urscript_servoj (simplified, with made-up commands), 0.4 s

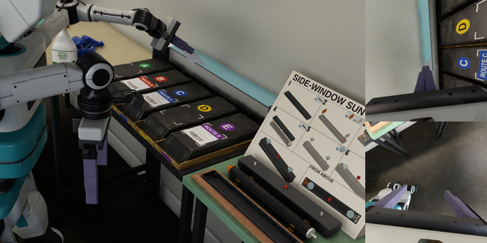R joints -11 123 30 108 -54 93 -149, 366 -352 1151, 0 0 -100, 0 -100 0, 128. L joints 122 79 -117 102 49 -61 -20, 589 560 1113, 71 42 -57, -43 -38 -82, 0. Torso joints 385. Base. Camera 509 -1173 1780, 4 87 -50, 100 0 7
right: servoj([-0.1981, 2.1531, 0.5178, 1.8891, -0.9425, 1.6248, -2.5937])
right: rq_move(0)
left: servoj([2.1242, 1.3805, -2.0445, 1.7738, 0.8500, -1.0698, -0.3551])
left: rq_move(255)
set_torso([0.385])
set_base([0.000, 0.000, 0.0000])

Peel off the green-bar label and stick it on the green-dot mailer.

left: servoj([2.2017, 1.6416, -1.9302, 1.8674, 1.0073, -1.2379, -0.6909])
